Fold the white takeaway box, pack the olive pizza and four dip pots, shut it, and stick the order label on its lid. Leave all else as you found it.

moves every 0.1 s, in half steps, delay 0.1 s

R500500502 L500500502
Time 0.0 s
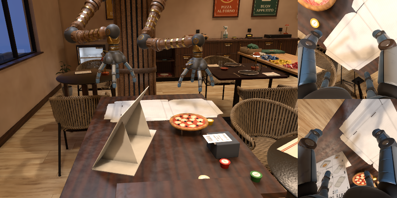C519 R444590594500600500600500504195t500390679i609500679m500609679r391500679e366528662 L570607623500600500400500496195t500610679i610500679m500390679r390500679e487543684

L502500502
L504498500498502500500
L509492495498504498500
L515486492496506498500
L521480488494508497500e517504496
L526474485494510495500e521506496
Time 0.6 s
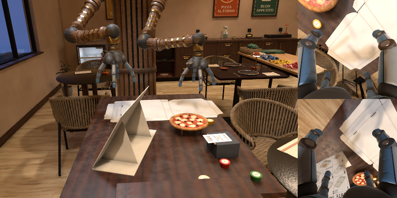C519 R444590594500600500600500504195t500390679i609500679m500609679r391500679e366528662 L573605621501600498400501500195t500610679i610500679m500390679r390500679e489544683

L530466481493514493500e523506495
L535460478491516493500e527506493
L537456476491518491500e531508493
L539454476491520491500e533508494
L539450476491524489500e537510496
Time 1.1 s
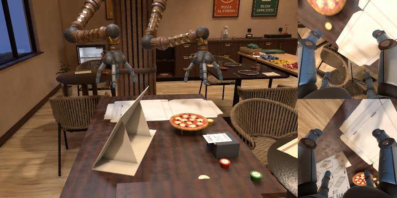C519 R444590594500600500600500504195t500390679i609500679m500609679r391500679e366528662 L582594614508599491401509514195t500610679i610500679m500390679r390500679e496546682

L539444476491526487500e538510498
L537442478491528487500e540510498
L535442478491530487500e542512501
L533442478492534485500e544512503
L528442481494536483500e544512505
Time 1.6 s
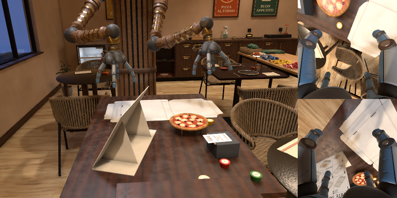C519 R444590594500600500600500504195t500390679i609500679m500609679r391500679e366528662 L593578607515597481411522539195t500610679i610500679m500390679r390500679e508548681

L522444482496536481500e544514507
L516448486496538481500e545514511
L510450487498540482500e545514513
L503454488500542482500e543512515
L495460487500546482500e541512515
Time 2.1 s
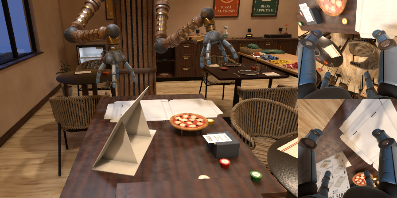C519 R444590594500600500600500504195t500390679i609500679m500609679r391500679e366528662 L598561601524593472439537571195t500610679i610500679m500390679r390500679e520552684

L486464484500550482500e538512516
L476466481502554482500e537510514
L466466476502558482500e533506512
L455468471500562482500e529506509
L447470470500564482500e525504509
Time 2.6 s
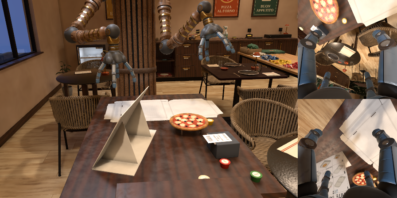C519 R444590594500600500600500504195t500390679i609500679m500609679r391500679e366528662 L591552595523590463485541590195t500610679i610500679m500390679r390500679e529554688

L441474469500566482500e523502507
L437476471500566482500e524502505
L436478475500564482500e522502504
L438480479498562484500e518500504
L440484483498558484500e516500504
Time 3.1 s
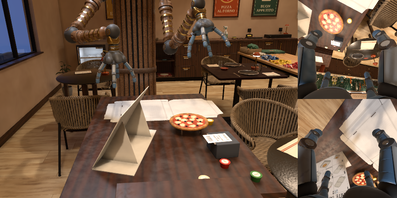C519 R444590594500600500600500504195t500390679i609500679m500609679r391500679e366528662 L574545586513587453548536580195t500610679i610500679m500390679r390500679e535555690

L441488489498554484500e516502504
L444490494498550486500e516502504
L448494496499546488500e514500504
L452496499499542488500e512500503
L456498499499538490500e512500503
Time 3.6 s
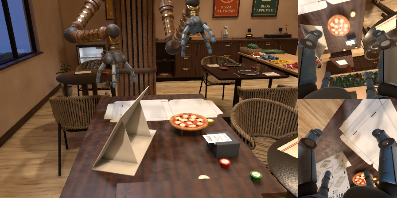C519 R444590594500600500600500504195t500390679i609500679m500609679r391500679e366528662 L558542583502586449584526547195t500610679i610500679m500390679r390500679e539555691

L462500502499532492500e510502503
L467500504499528492500e508502503
L473500505499524494500e506502503
L479500504498518496500e506500503
L488502503498512498500
